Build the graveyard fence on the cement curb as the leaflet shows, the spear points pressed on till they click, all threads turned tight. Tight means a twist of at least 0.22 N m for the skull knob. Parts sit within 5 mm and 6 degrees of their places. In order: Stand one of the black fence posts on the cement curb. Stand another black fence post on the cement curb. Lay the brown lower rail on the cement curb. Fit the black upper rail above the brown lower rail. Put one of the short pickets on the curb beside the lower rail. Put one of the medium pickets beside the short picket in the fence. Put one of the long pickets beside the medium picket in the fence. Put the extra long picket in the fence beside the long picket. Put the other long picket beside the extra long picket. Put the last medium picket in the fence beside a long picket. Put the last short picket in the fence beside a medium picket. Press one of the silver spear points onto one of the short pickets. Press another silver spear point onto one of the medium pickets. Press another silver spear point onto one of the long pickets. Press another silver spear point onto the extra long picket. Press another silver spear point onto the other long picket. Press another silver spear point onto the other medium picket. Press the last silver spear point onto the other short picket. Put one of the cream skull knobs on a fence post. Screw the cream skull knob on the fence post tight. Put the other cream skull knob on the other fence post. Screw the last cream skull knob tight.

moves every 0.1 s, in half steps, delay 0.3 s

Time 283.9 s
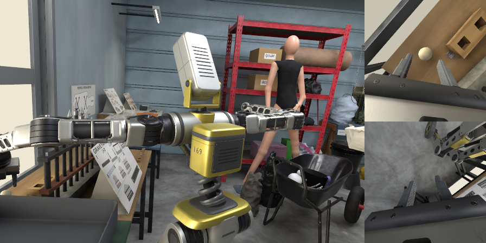C510 R584584570475595480465472411045e638538522 L330616463478591536585500552058e404545413

L491554519
L489548517
L491538515
L493532514
L496520508
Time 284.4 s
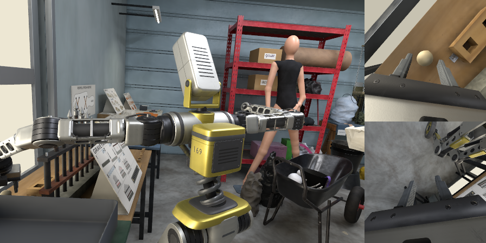C510 R584584570475595480465472411045e638538522 L329625466478591536585499552058e402546419

hold
hold
L500500500500500502460
L500500500500500500460
L500500500500500500460
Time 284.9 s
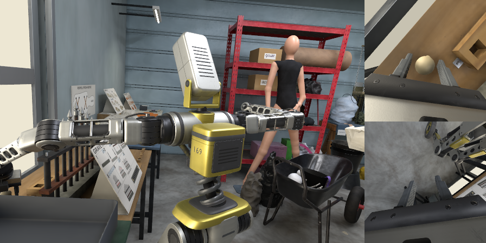C510 R584584570475595480465472411045e638538522 L328631468478591536585500552058e400550426

hold
hold
hold
L500500500500500500460
L500500500500500500490
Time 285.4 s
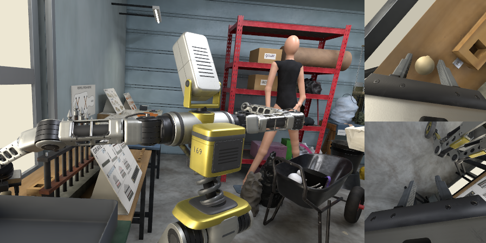C510 R584584570475595480465472411045e638538522 L328631468478591536585500552058e400549425

L500498500500500500490
L500484500500500500490
L500462500
L500440494506504500500
L499430486518508503500
L503422478526510506500
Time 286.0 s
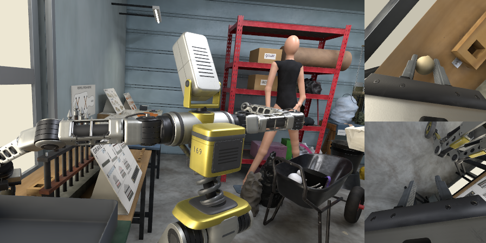C510 R584584570475595480465472411045e638538522 L327629468478591536585500553036e400549425

L512414475530508508500
L522410473532504506500
L530408472530500504500
L538408474526496502500
L544412475524492499500e554506431
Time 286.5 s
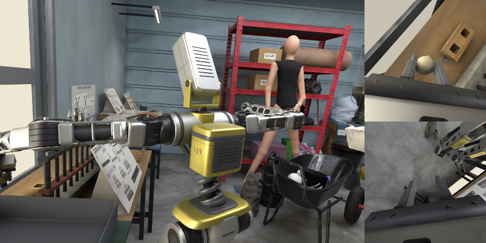C510 R584584570475595480465472411045e638538522 L329607463476580555588495547036e406546409

L549416477520490497500
L553418477514488495500
L559420480510486493500
L563424482507486490500
L565430482499484490500
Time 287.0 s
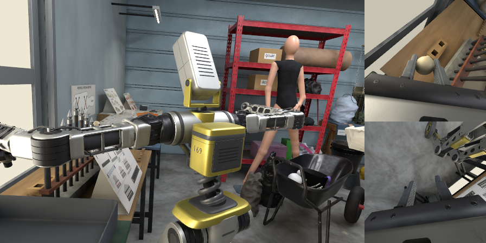C510 R584584570475595480465472411045e638537522 L341583456471566569585485550036e421548389

L567434484493482490500
L571440486489480489500
L573448488483478489500e525478487
L568460494475480488500
L560474498471484490500
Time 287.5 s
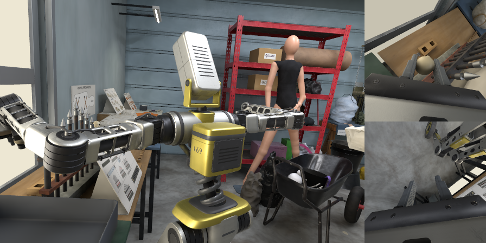C510 R584584570475595480465472411045e638537522 L359563451465569564574479563036e435546378

L548490503469486490500
L540502506469488490500
L527516510473490490500
L518526507478490493500
L510534505486494495500
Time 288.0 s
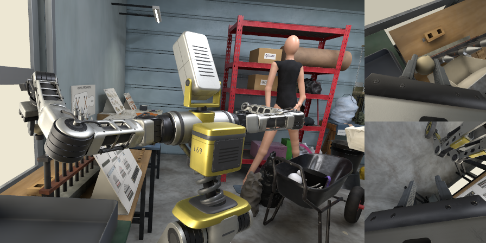C510 R584584570475595480465472411045e638537521 L375555450463585538561492579036e438538377

L504536504
L500526502
L500510500
hold
hold
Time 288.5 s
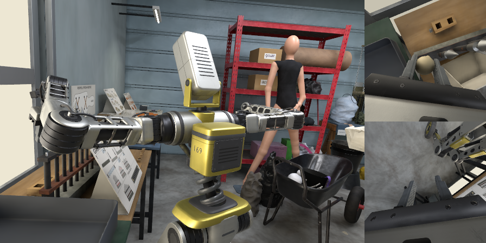C510 R584584570475595480465472411045e638537521 L379563451465591523556500583036e434534380

hold
L500504500
L500508500
L500510500502500500500
L500510500
L500510500
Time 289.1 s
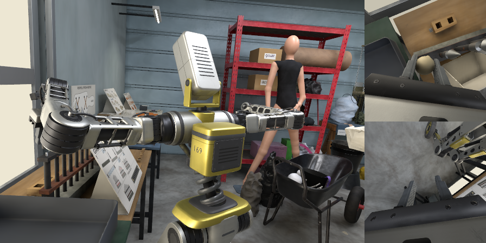C510 R584584570475595480465472411045e638537521 L379564451465591524556500583036e434534379

L500510500
L500510500
L500510500
L500508500
L500508500
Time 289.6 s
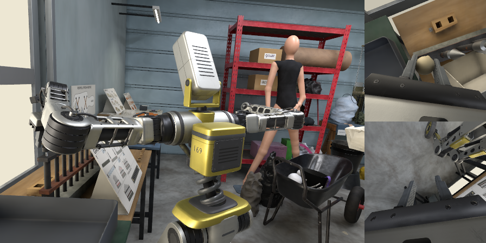C510 R584584570475595480465472411045e638537521 L379567451465591524556499583036e435534379

L502510500
L500510500
L500510500
L500508500
L500500500
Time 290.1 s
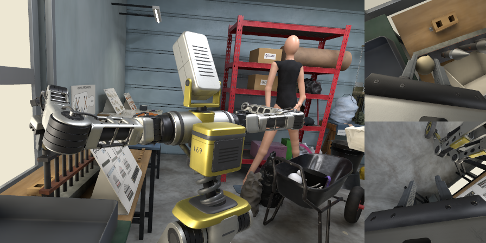C510 R584584570475595480465472411045e638537521 L379569452465590524556499583036e436534378

hold
hold
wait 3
L500500500500500500510
L500500500502500500509
hold
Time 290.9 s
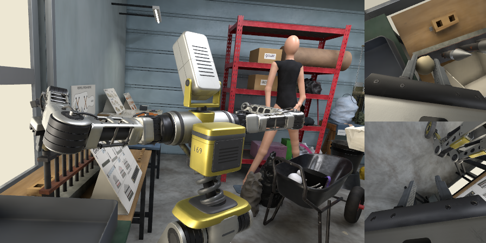C510 R584584570475595480465472411045e638537521 L379570452465591524556499583036e436534378

L502500498496500494500
L504500498487500485500
L504502498483500479500
L502502498483500477500
L502500498483500477500
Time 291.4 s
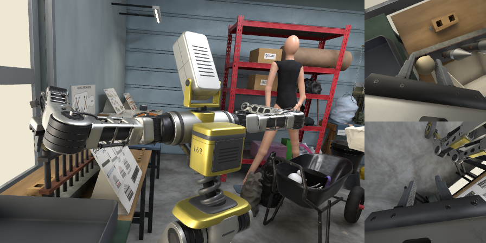C510 R584584570475595480465472411045e638537521 L379570451467591524556499583045e435534379

L504500498483500477500
L504500498483500477500
L504500498483500477500
L502500498487500483500
L500500498494500492500
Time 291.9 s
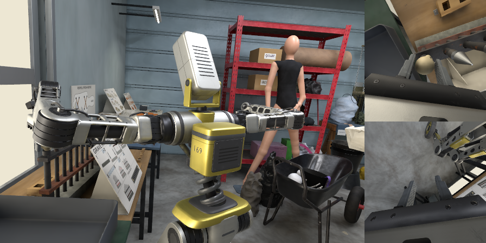C510 R584584570475595480465472411045e638537521 L380570451487599509556500583045e424534387

hold
hold
L500500500500502500484
L500500500500506500500
L500500500500516502500
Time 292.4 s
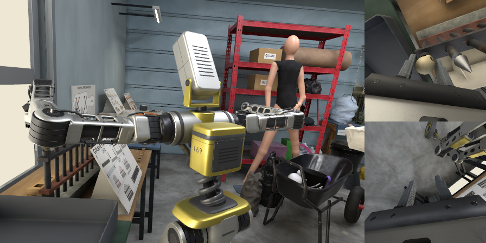C510 R584584570475595480465472411045e638537521 L381570450500600501556499583045e418535392

L500500500500550502500
L500500500500582500500
L500500500500596500490
L500500500500600502500
L500500500500602502500
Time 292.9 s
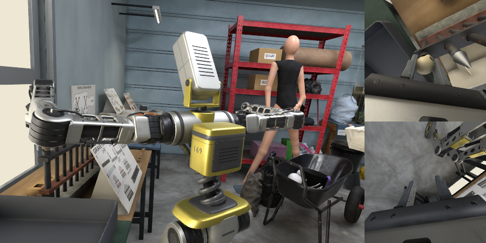C510 R584584570475595480465472411045e638537521 L381570451500600501571500571036e418535392

L498500500500600500500e498510500
L498500500500600500500
L500500500500600502500
L500500500500600502500
L500500500500600502500
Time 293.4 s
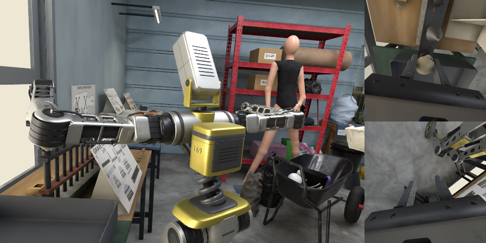C510 R584585570475595480465472411045e638537521 L381570451500600501599500485036e418536392

L500500500502600500500
L500500500502600500500
L500500500500600502500
L500500500500594502500
L500500500502564500500
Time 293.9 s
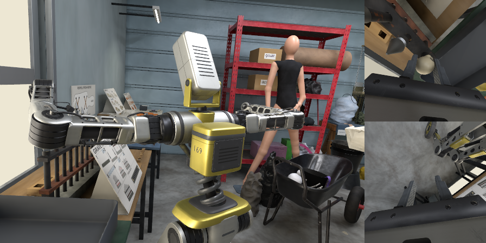C510 R584584570475595480465472411045e638537521 L381570451500600501545501411036e418537392

L498500500502532500500
hold
hold
hold
L500500500500456500510e498504502
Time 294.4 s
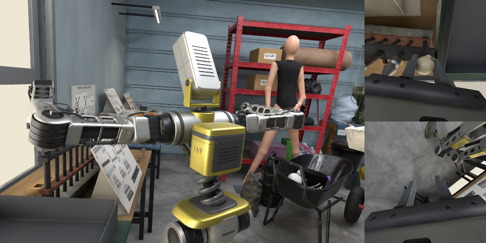C510 R584584570475595480465472411045e638537521 L381570450500600501478501402036e418537392

L500500500500410500509
L500500500500394500500
L500500500500394500500
L500500500500394500500
L500500500500394498500e498504502
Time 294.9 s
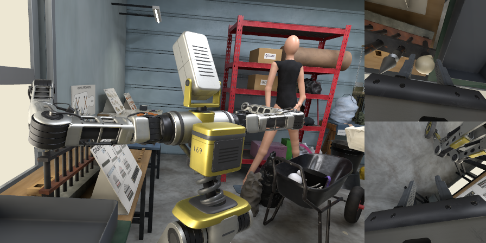C510 R584584570475595480465472411045e638537521 L381570451500600501510501401045e418537392

L500500500500394498500
L500500500498392500500
L502500500498392500500
L500500500500394498500
L500500500500394498500
